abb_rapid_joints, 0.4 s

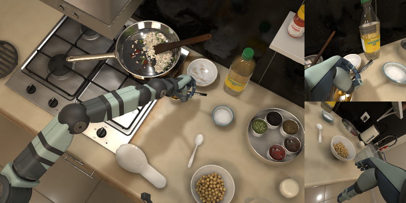R joints 134 -5 57 82 57 -11 -2, 561 34 129, 0 0 -100, 100 0 0, 81, tips 13 -10 103, 18 89 104, 3 90 105, -11 90 102. L joints 121 30 9 54 13 -15 24, 719 457 89, 44 -32 -84, -58 -81 0, 0, tips 15 -31 91, 16 -44 92, 5 -38 53, -9 -36 47. Torso joints 691. Camera 464 -82 1388, 7 38 -92, 98 -22 -2
T_ROB_R: MoveAbsJ [133.5,-4.8,56.7,82.0,57.1,-10.8,-2.0], vmax, fine, tool0;
T_ROB_R: g_MoveTo 80.6;
T_ROB_R: Set_thumb [12.5,-10.3,103.3];
T_ROB_R: Set_index [17.8,89.0,104.3];
T_ROB_R: Set_middle [3.3,89.6,105.3];
T_ROB_R: Set_ring [-10.6,89.9,102.2];
T_ROB_L: MoveAbsJ [120.7,29.9,8.9,53.5,13.0,-15.2,24.2], vmax, fine, tool0;
T_ROB_L: g_MoveTo 0.0;
T_ROB_L: Set_thumb [15.1,-31.0,91.1];
T_ROB_L: Set_index [15.7,-44.1,92.1];
T_ROB_L: Set_middle [5.2,-38.2,52.8];
T_ROB_L: Set_ring [-8.8,-36.2,46.9];
Set_torso [691.3];

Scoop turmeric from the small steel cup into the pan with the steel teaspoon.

T_ROB_L: MoveAbsJ [124.9,36.9,12.4,66.3,10.9,5.5,31.2], vmax, fine, tool0;
T_ROB_L: Set_thumb [17.2,-39.0,86.1];
T_ROB_L: Set_index [17.4,-38.0,88.6];
T_ROB_L: Set_ring [-8.8,-36.2,46.8];
